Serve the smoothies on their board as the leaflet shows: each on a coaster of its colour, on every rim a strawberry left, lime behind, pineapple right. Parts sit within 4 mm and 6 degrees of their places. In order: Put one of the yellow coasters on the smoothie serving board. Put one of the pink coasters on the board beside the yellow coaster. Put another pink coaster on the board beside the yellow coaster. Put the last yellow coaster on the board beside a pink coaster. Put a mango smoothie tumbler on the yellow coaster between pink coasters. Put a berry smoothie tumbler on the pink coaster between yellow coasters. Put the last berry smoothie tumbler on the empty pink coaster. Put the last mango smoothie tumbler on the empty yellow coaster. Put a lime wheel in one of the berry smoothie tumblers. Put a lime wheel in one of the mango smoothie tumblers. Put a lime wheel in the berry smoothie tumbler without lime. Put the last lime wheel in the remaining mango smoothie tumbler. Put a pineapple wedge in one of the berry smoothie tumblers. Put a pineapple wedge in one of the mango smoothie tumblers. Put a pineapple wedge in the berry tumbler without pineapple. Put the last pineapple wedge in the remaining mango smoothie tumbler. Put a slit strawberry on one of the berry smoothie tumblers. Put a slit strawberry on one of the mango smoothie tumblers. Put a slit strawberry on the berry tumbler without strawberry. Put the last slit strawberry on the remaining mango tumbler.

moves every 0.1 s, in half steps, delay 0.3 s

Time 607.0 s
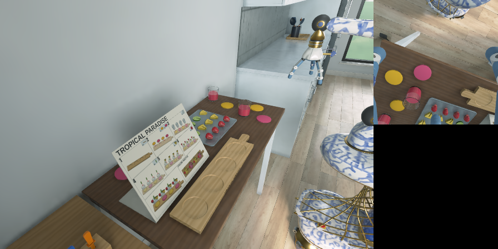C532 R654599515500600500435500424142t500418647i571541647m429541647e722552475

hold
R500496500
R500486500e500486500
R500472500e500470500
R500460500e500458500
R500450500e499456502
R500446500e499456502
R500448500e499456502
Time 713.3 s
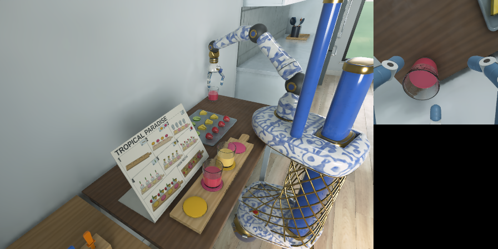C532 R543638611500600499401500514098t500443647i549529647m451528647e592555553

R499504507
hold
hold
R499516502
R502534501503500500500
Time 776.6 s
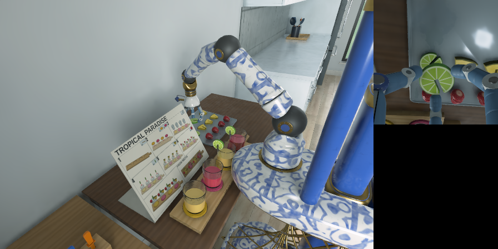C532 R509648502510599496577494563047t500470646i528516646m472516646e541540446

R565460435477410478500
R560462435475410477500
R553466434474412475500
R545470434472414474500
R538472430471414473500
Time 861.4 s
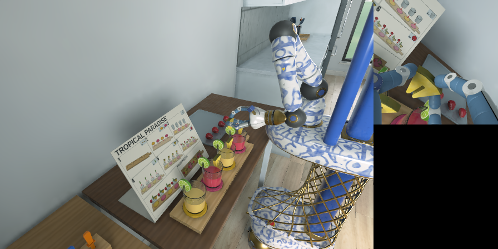C532 R545620447419527552549480585032t500463646i504504644m475513647e590538463

B496546500
B496547500
B496547501
R499500502 B495547501
B496547500
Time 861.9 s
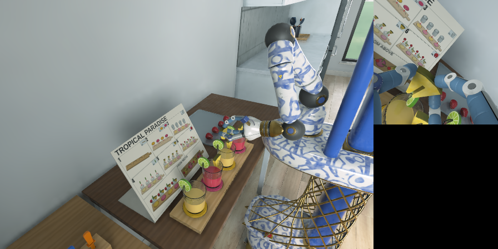C532 R534620427419527552549480585032t500463646i504504644m475513647e578538442

B496545500
B496543500
B496540501
B497538501
B497534500
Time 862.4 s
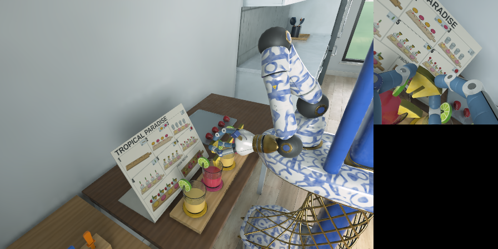C532 R522620406419527552549480585032t500463646i504504644m475513647e567538421

B497530500
B497525500
B498520500
B499515500
B500510500
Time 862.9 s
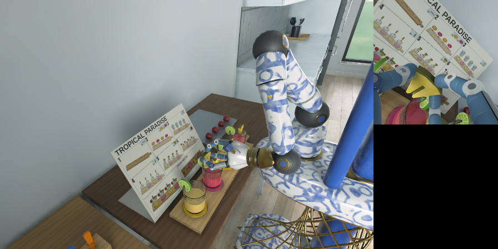C532 R514620390419527552549480585032t500463646i504504644m475513647e559538406

B500505500
hold
hold
hold
hold
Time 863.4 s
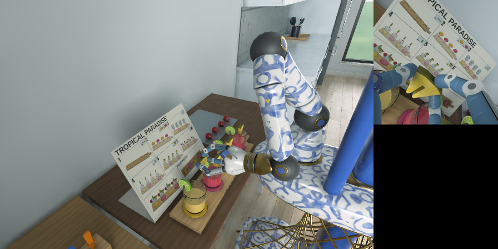C532 R512620387419527552549480585032t500463646i504504644m475513647e556538402

R503506497
R502516494e498506480
R502534491500498500500e491516467
R502548491e478530464
R500546494500498500500e481530466
R496536499e495518472
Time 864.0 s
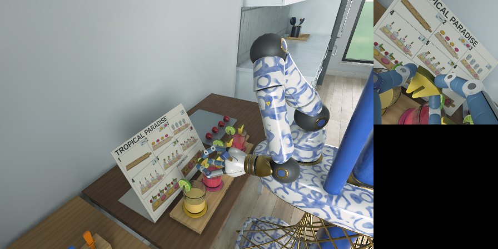C532 R512623386419526552548480585032t500463646i504504644m475513647e555539398

R497518500e501506483
hold
hold
R502500501
R500500503500500497500
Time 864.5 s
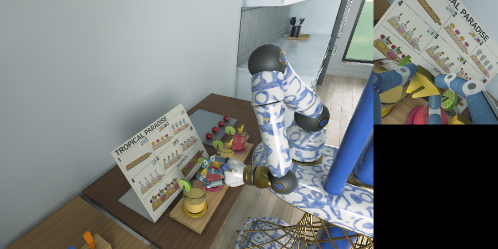C532 R511631385418526551547480586032t500463646i504504644m475513647e553544392

R493504505501498490500
R487508510501498483500
R487512510501498483500
R491516508502498486500
R495516503
R499516502
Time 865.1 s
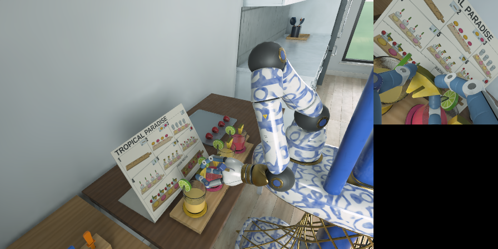C532 R510632386420533551545476586032t500463646i504504644m475513647e554542396

R500518500
R500522500
R498526499
R500526497
R501522498
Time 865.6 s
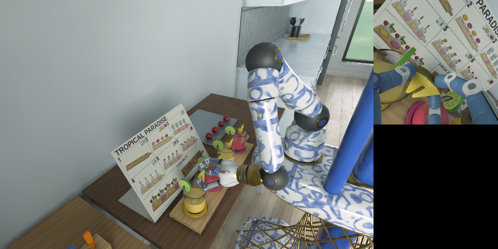C532 R509637387421536550543473586032t500463646i504504644m474512647e551545395

R500516500
hold
hold
Rt500498502i502498502m507499499
Ri503496502m510498497
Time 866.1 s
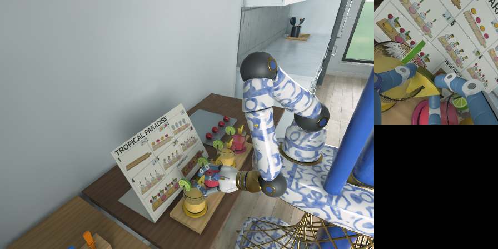C532 R509642386421536550543473586032t500463646i504504644m475513647e548549393

Rt500492501i508503501m498503499
Rt500490499i505505500m493504499
Rt500492498i503509500m491503500
R500500500t500499499i504507500m490504501
Rt500503500i505503500m494502501
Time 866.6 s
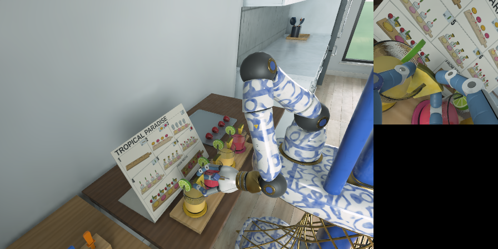C532 R509643387421536550543473586038t500458647i510504646m477514646e548549393

Ri504499499m497502500
Ri502498500
hold
hold
Rt500499500
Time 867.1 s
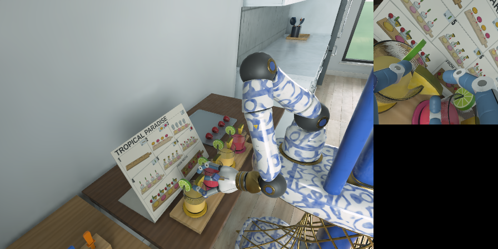C532 R509643386421536550543473586052t500456646i516510646m467518647e548549393

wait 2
R511488493t500503500i520511500m496503500
R524474487t500501500i522512500m495504500
R531456485496504502500
R531446495490512505500
R531440526480528514500e536454528
R530440557468542523500i501501500m499500500e541450545
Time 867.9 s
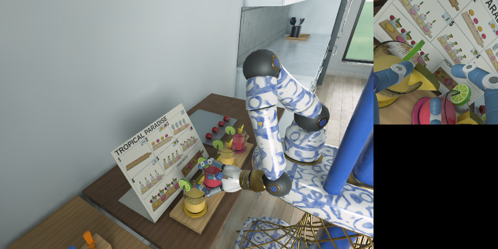C532 R513638384422536550544475586068t500456646i535520647m463521647e552545393

R527442583459556531500e547446553
R524448596455564535500
R519458595454570542500
R516466589456572546500
R513472581462572549500
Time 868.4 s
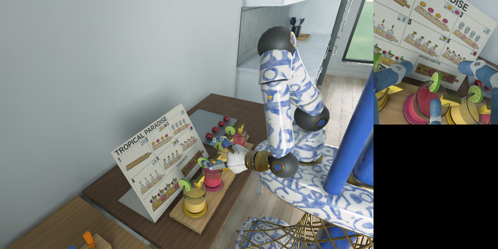C532 R520623400436539566575511565072t500456646i538522646m462522647e564531404

R512476576465572551500
R510482572468574554500
R509484567472574555500
R508486562476572556500
R508488559479572556500
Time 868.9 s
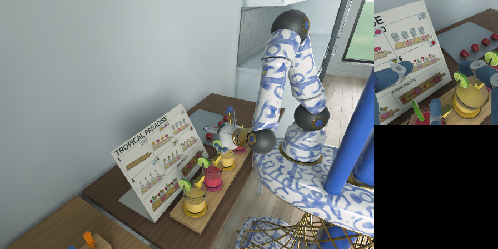C532 R525616421466545583580561500072t500456646i538522646m462522647e573525412

R509490557484572557500
R508492556488574558500
R506494555492574556500
R507496553495574556500
R507496553499574557500
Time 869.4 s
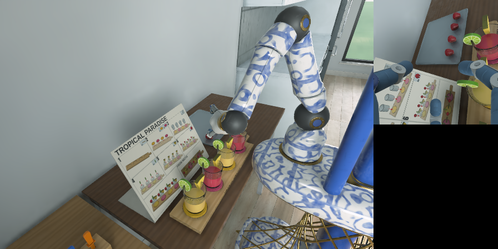C532 R528614436498551586522584450072t500456646i538522646m462522647e575524417

R507498550503574555500
R507500550506576555500
R507500548509570552500
R504500532507544532500
R501500511504516511500
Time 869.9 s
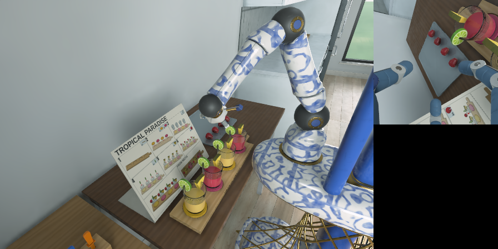C532 R531614450527559576446575461072t500456646i538522646m462522647e573525421

hold
R501500498500500500500
R502500504500506503500
R503502521505530519500
R506504539512558539500
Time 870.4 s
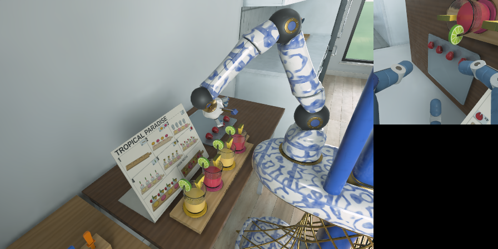C532 R531614453533561572429567476072t500456646i538522646m462522647e573525423

R508504549517574548500
R507506550520580548500
R507508550522580545500
R507510550524578543500
R510512550525578542500
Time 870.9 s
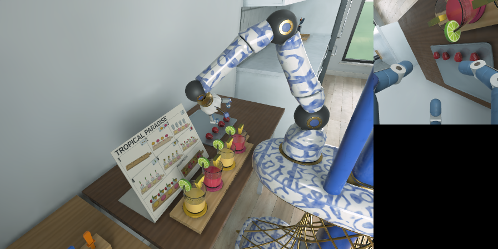C532 R533615462546566559412541523072t500456646i538522646m462522647e571527427

R510514550527580539500
R510516550528582534500e489514532
R511518552530582533500
R512520554531582531500
R512522554532582530500
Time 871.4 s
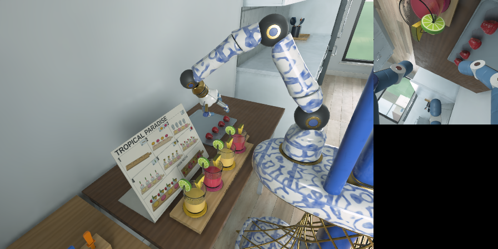C532 R535619475556574537446500584072t500456646i538522646m462522647e567530433

R510524556532582527500
R512528557531584526500
R514532558532584524500
R514536561532584521500
R514540564531584519500
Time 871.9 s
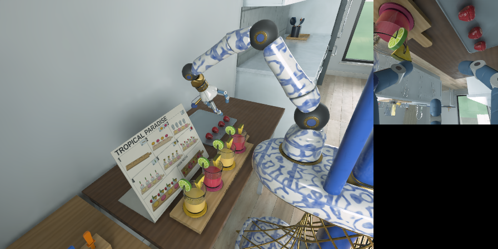C532 R538625488556581515522468592072t500456646i538522646m462522647e563535442

R514546567531586516500
R518556572531586516500
R518564575530586515500e491546558
R519572576527582512500e492552562
R516578571525576511500e492556559
